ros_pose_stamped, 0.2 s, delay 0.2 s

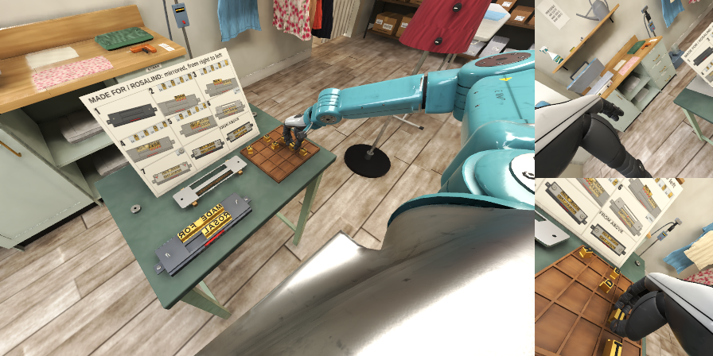R 488 -445 31, 0 0 -100, 100 -8 0, 17, tips 15 29 124, 24 61 126, 7 61 125. L 504 353 420, 0 0 -100, -100 0 0, 96, tips 15 12 123, 21 -106 124, 4 -106 125. Base. Head -38 52. Camera 120 -46 518, 49 -38 -79, -61 -79 0
right_pose: {position: {x: 0.4883, y: -0.4447, z: 0.0307}, orientation: {x: 0.734, y: 0.679, z: -0.002, w: 0.000}}
right_gripper: {position: 0.0167}
right_thumb: {thumb_x: 0.0147, thumb_y: 0.0293, thumb_z: 0.1244}
right_index: {index_x: 0.0236, index_y: 0.0606, index_z: 0.1256}
right_middle: {middle_x: 0.0066, middle_y: 0.0613, middle_z: 0.1249}
left_pose: {position: {x: 0.5037, y: 0.3526, z: 0.4197}, orientation: {x: 0.707, y: -0.707, z: 0.000, w: 0.000}}
left_gripper: {position: 0.0960}
left_thumb: {thumb_x: 0.0152, thumb_y: 0.0120, thumb_z: 0.1231}
left_index: {index_x: 0.0212, index_y: -0.1057, index_z: 0.1242}
left_middle: {middle_x: 0.0041, middle_y: -0.1062, middle_z: 0.1253}
base: {forward: 0.0000, left: 0.0000, turn_left: 0.000}
head: {pan: -0.660, tilt: 0.906}

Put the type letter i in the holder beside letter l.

right_pose: {position: {x: 0.4882, y: -0.4448, z: 0.0307}, orientation: {x: 0.734, y: 0.679, z: -0.002, w: 0.000}}
right_gripper: {position: 0.0000}
right_thumb: {thumb_x: 0.0160, thumb_y: 0.0416, thumb_z: 0.1212}
right_index: {index_x: 0.0227, index_y: 0.0572, index_z: 0.1238}
right_middle: {middle_x: 0.0057, middle_y: 0.0538, middle_z: 0.1229}
left_pose: {position: {x: 0.5035, y: 0.3527, z: 0.4198}, orientation: {x: 0.707, y: -0.707, z: 0.000, w: 0.000}}
head: {pan: -0.658, tilt: 0.905}
